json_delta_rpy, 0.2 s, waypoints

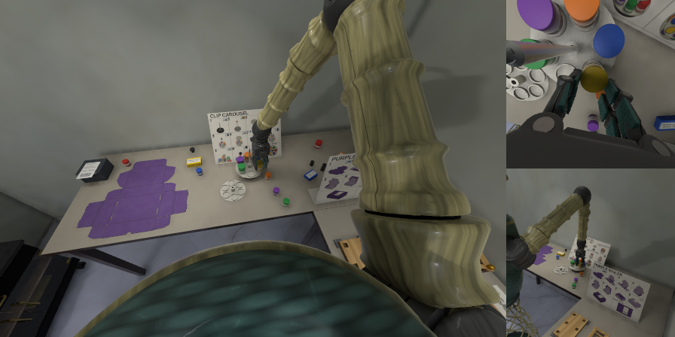R 723 -171 99, 0 0 -100, 7 -100 0, 41. Base. Camera 127 -16 781, 64 -13 -76, -19 -98 0

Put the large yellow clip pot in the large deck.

{"arm": {"position": {"x": 0.2, "y": -0.3, "z": -6.3}, "grip": 0.34}, "base": {"forward": -0.2, "left": 0.0, "turn_left": 0.0}}
